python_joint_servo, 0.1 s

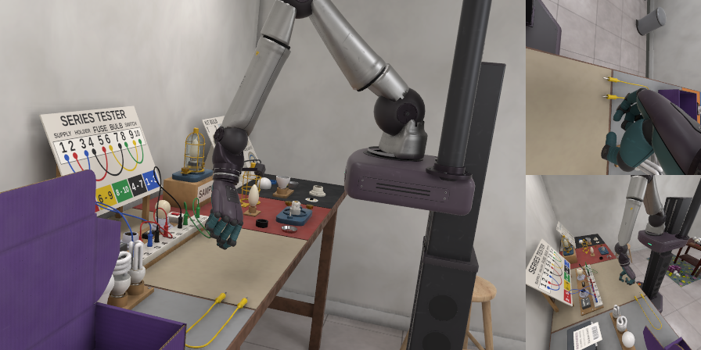R joints -22 48 0 111 -122 -29 0, 416 213 101, 43 4 -90, -73 61 -32, 10, tips 17 29 106, 17 65 108, 6 43 74, -10 40 66, -21 39 60. Torso joints 809. Base. Camera 14 1291 506, 26 -94 -21, -95 -29 9
arm.servo_j([-0.386, 0.843, 0.003, 1.941, -2.134, -0.498, 0.001])
arm.gripper.move(0.010)
arm.move_thumb(0.017, 0.029, 0.106)
arm.move_index(0.017, 0.065, 0.108)
arm.move_middle(0.006, 0.043, 0.074)
arm.move_ring(-0.010, 0.040, 0.066)
arm.move_little(-0.021, 0.039, 0.060)
torso.move(0.809)
base.move(0.000, 0.000, 0.000)

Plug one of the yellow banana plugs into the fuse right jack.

arm.servo_j([-0.618, 0.878, -0.141, 1.833, -2.336, -0.688, 0.290])
arm.move_thumb(0.018, 0.029, 0.106)
arm.move_middle(0.006, 0.043, 0.075)
